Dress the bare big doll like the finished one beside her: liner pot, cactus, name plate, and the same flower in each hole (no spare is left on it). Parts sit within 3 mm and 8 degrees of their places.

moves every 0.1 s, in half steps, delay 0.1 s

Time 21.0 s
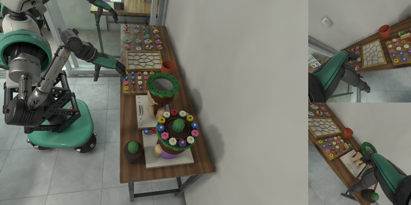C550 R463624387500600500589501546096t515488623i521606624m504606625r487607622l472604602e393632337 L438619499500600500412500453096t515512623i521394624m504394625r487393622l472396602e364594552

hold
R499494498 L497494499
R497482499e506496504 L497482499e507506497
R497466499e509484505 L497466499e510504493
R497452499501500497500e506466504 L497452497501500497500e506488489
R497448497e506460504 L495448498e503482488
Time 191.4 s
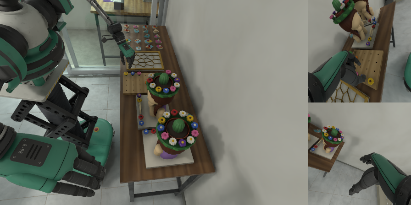C550 R467589277500600500600500494096t515488623i521606624m504606625r487607622l472604602e386601270 L471669464499600499421500562021t515478624i515427625m506457574r490460566l478461560e394582525

L486568533500484500500
L492550517500490500500
L498526505
L501510502
hold
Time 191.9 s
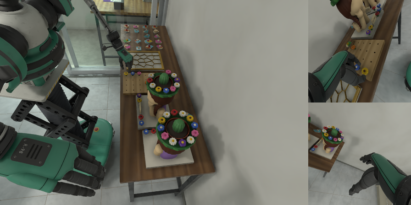C550 R467589277500600500600500494096t515488623i521606624m504606625r487607622l472604602e386601270 L468683470500600499415500553021t515478624i515427625m506457574r490460566l478461560e395584525

hold
L500514500
L499530498
L499538498
L500532500
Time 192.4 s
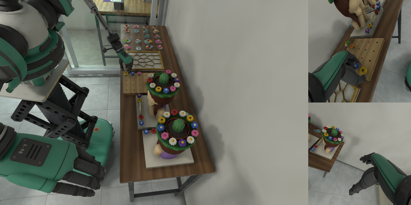C550 R467589277500600500600500494096t515488623i521606624m504606625r487607622l472604602e386601270 L468687470499600499415500553021t515478624i515427625m506457574r490460566l478461560e396586525

L500520500
hold
hold
hold
L501498502500496500500t500496500i500505500
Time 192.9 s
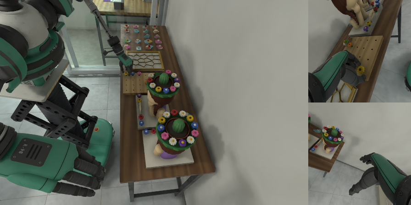C550 R467589277500600500600500494096t515488623i521606624m504606625r487607622l472604602e386601270 L468690470500600499415500553021t515478624i515427625m506457574r490460566l478461560e399588524

L501498502500494500500
L500500500500494500500t500496500i500505500
L502500499500496500500t500497500i500505500
L501500497500496500500t500497500i500505500
L502496499500496500500t500497500
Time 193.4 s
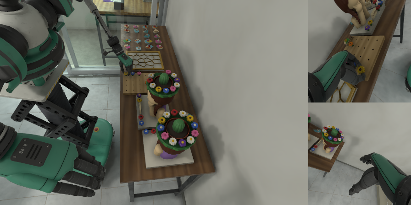C550 R467589277500600500600500494096t515488623i521606624m504606625r487607622l472604602e386601270 L469690470500600499413500550013t515474624i515434626m506457574r490460566l478461560e399588524

L499480498500496500500t500498500i500503499
L500462500t500493498i501508497m500500498r500500498l501499498
L503446497t501487497i502513496m500500497r500500497
L507436492500498500500t501486496i502513496m500500497r500500497l501500497
L518420481500492500500t501486496i502513496m500500497r500500497l501500497
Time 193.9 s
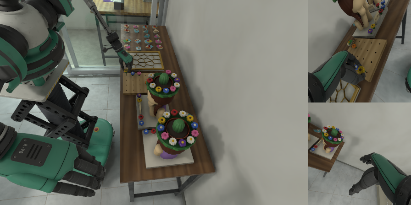C550 R467589277500600500600500494096t515488623i521606624m504606625r487607622l472604602e386601270 L469682470500600499412500547011t515473624i515436625m506457572r490460564l479460558e396585525

L529410472500488500500m500500497r500500497e487492501
L537404459500486500500m500500497r500500497l500500498
L539406456500486500500m500500497r500500497l500500498
L543408450500484500500
L546414446500484500500m500500497r500499497l500499498
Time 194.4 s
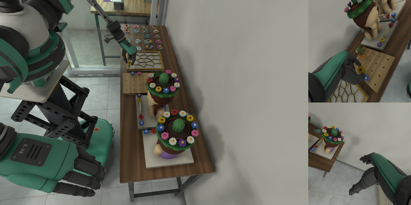C550 R467589277499600500600501494096t515488623i521606624m504606625r487607622l472604602e386602270 L477659461500600499407500538011t516472624i516436625m506456567r490460559l479460554e394583525

L548418441500482500500
L552422440500482500500m500500497l500499498e584518482
L556428435500482500500
L558432430500482500500m500499498r500499499l500499499
L557442426501482502500
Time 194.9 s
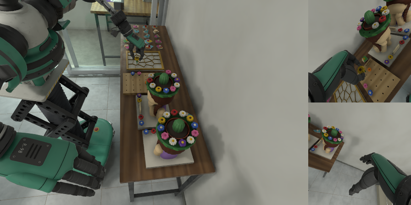C550 R467589277500600500600500494096t515488623i521606624m504606625r487607622l472604602e386601270 L490639446500600499403500523011t516472624i516436625m506456564r490459557l478459552e412587522

L562446422500484500500
L564456419500484500500m500499500r499498499e607504430
L564466417502484499500e601496422
L561476416502486499500
L558488419499490498500
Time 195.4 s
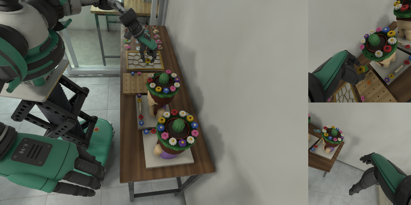C550 R467589277499600500600500494096t515488623i521606624m504606625r487607622l472604602e386601270 L505628425499600500400499508012t516472624i516436625m506455563r490457556l478458551e440590505

L546498436499492498500
L531502457
L517502479
hold
hold
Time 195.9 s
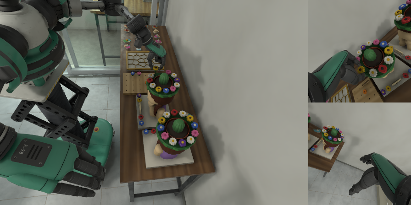C550 R467589277500600500600500494096t515488623i521606624m504606625r487607622l472604602e386601270 L514627413499600499400499503012t516472624i516436625m506455563r490457556l478458551e452591491

L498500501
hold
L500504500
L499508503
L499510503
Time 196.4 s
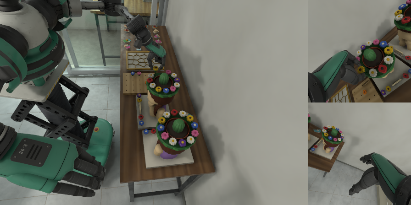C550 R467589277500600500600500494096t515488623i521606624m504606625r487607622l472604602e386601270 L514628413500600499400500504012t516472624i516436625m506455563r490457556l478458551e452591491

L501510502
L500512500
L500512500
L498510501
L498510501
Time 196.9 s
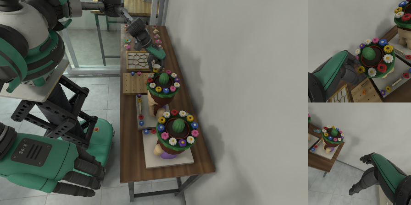C550 R467589277500600500600500494096t515488623i521606624m504606625r487607622l472604602e386601270 L514630413500600499400500504012t516472624i516436625m506455563r490457556l478458551e452592491

L500510500
L500510500
L500510500
L500510500
hold
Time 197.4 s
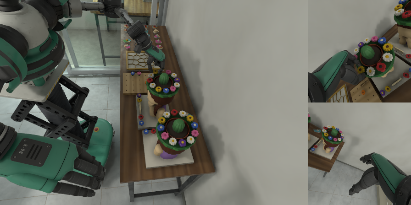C550 R467589277500600500600500494096t515488623i521606624m504606625r487607622l472604602e386601270 L514633413500600499400500504012t516472624i516436625m506455563r490457556l478458551e451593491

hold
hold
L498500501498502501500t501493499i501507499
L498500501498504501500t500501500i500501500
L500500500500504500500i500499500
L500496500500504500500t500502500i500499500
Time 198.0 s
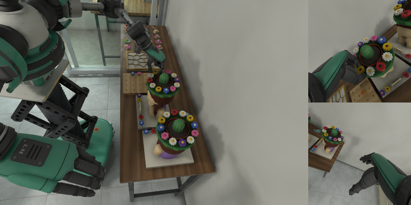C550 R467589277500600500600500494096t515488623i521606624m504606625r487607622l472604602e386601270 L514634413499600498400499505013t516473624i515435625m506455563r490457556l478458551e451594492

L498480501500504500500t500502500i500498500
L494462507499504498500t500502500i500498500
L482460528497506499500t500503500i500497500
L468472551496510500500i500496500m500501505r500501502l500500502e459484556
L456500572495516502500t500502500m500501506r500502506l500501503e434490578
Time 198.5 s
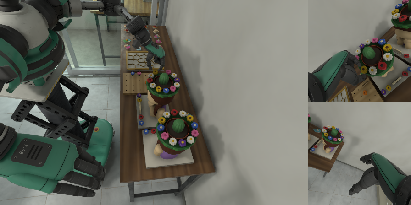C550 R467589277499600500600501494096t515488623i521606624m504606625r487607622l472604602e386601270 L513628415500600498400500509018t516476624i515432625m506455563r490457556l478458551e449592494

L448524585495520502500t500502500i500498500m500500506r500501504l501503504
L447546587493522503500i500499500m500500506r501503504l501502505
L448556585490524502500m500501504r501502504l500500503
L453566580490524502500i500499500m500501504l500499503
L456570577493524503500m500500502r500500502l500500502
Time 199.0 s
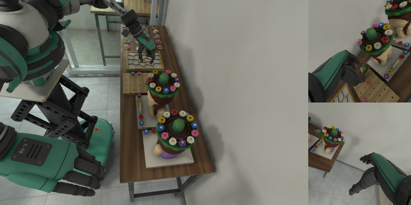C550 R467589277500600500600500494096t515488623i521606624m504606625r487607622l472604602e386601270 L501635435498600492403500526021t515479624i515428625m506456572r490461562l478461557e428591514

L458574573493524503500r499499502l501501502
L459578571493524503500
L461582570493524503500
L464584567493522503500r500500501
L468586565495520504500
